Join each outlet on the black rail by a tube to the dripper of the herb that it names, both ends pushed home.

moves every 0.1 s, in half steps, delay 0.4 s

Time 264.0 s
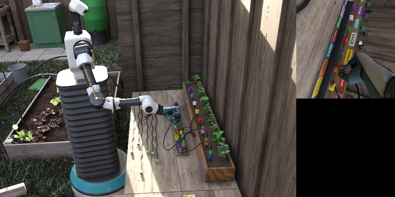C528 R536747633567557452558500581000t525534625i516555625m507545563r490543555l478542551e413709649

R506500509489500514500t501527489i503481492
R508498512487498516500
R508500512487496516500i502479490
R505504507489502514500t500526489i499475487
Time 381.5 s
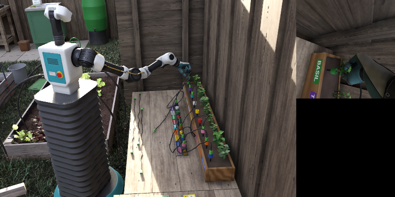C528 R565726756548581466559499581000t515538624i516559625m507545562r489542556l478542551e463696708

hold
hold
hold
hold
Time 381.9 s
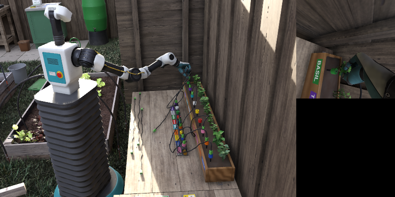C528 R565726756548581466559499581000t515538624i516559625m507545562r489542556l478542551e463696708

hold
hold
hold
hold
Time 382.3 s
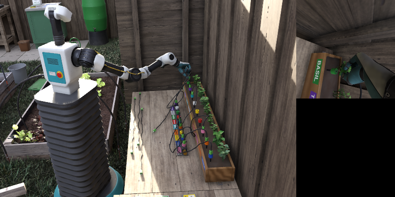C528 R565726756548581466559499581000t515538624i516559625m507545562r489542556l478542551e463696708

R495496497498498498500
R493498494497498495500
R493502494495500493500
R495502497
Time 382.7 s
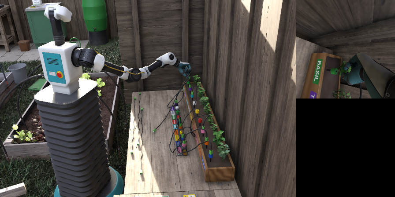C528 R565726756548581466559499581000t515538624i516559625m507545562r489542556l478542551e463696708

R496504499498500498500
R496504499
R496508499503500496500
R495508497505498495500
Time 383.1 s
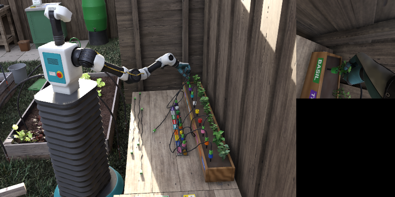C528 R564727755551579465558499581000t515538624i516559625m507545562r489542556l478542551e462698707

R495508497506494493500
R493510496504490491500t504525489r500501500
R492514498499500484500
R492518500494514478500
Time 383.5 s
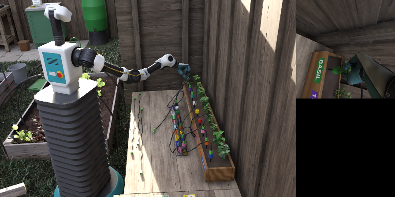C528 R564729756552578465558498581000t515538624i516559625m507545562r489542556l478542551e462699705

R491522506491520476500
R493524507491516476500
R494520501495502485500
R495518495499492494500t509524489
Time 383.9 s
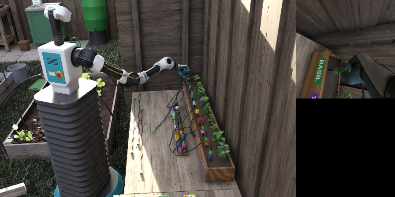C528 R564729755560573467556491582000t514538624i516559625m507545562r490543556l478542551e459703703

R498514491500492498500
hold
hold
Rt511524490
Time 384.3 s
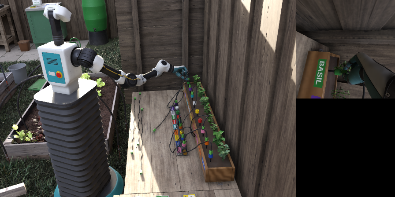C528 R562731757567563461560485579000t511539623i516559625m507545562r490543556l478542551e456706704

hold
hold
hold
Rt512524489
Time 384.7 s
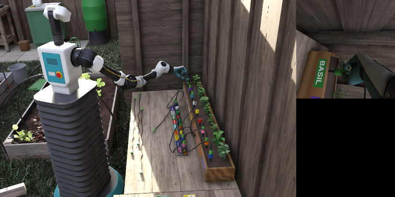C528 R562731757569562463557484581000t511538623i516559625m507545562r490543556l478542551e456707703

hold
hold
hold
hold
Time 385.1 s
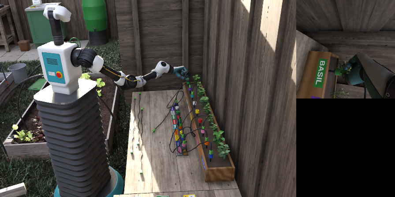C528 R562731757569562463557484581000t512538623i516559625m507545562r490543556l478542551e456707703

R498508498t508516494i503483493
R498502500t502504499i501496499
R498500502t500499500i500501500
Rt500497500i499503500
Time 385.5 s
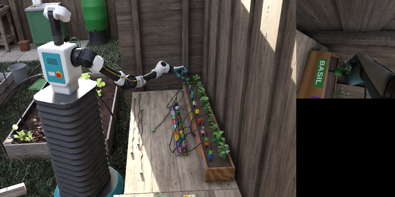C528 R562731757569562463557484581000t512538623i516559625m507545562r490543556l478542551e456707703

R500494500497500504500
R502484502494500507500
R504474503490500508500i500499500
R504472503487500512500
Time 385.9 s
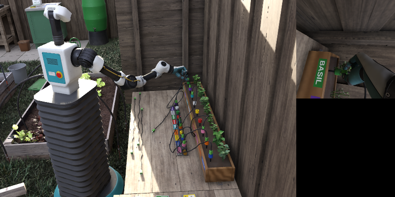C528 R562731757569562462558485580002t511536623i516561625m507545562r490543556l478542551e456707703

R504472501487500512500
R502476500490500508500t500502499
R500484500495500505500
Rt501498500m500500502r500500503l500499501
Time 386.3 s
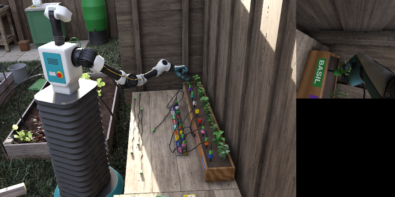C528 R563729757566563459558492581005t512533624i515562625m507545562r490543556l478542551e458703707

Rt502497501i500501500m500497504l501497503
Rt502497501m500499507r500500503
Rm500500505r500498505l501499504
R496496497t501503501i500496501m499501508r500497507l500500506
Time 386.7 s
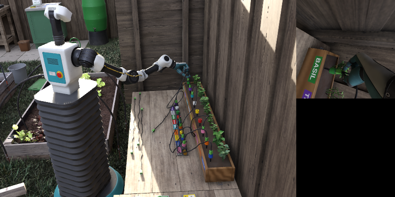C528 R564726757562565456558500581004t512535623i515562625m507545562r490543556l478542551e459700710

R495494497
R495494495t501504500i501494500
Rt501505500i501493499m500500501
Ri501493500
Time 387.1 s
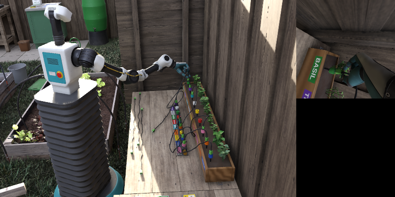C528 R564726757562565456558500581007t514532624i515563625m507544569r490542562l479539555e459700710

R496496499t500504500i500495500
Rt501505498i501494498
R496498497t501514496i502486495m500500497r500501498l501501498
R495502495t502520493i504480492r500500497
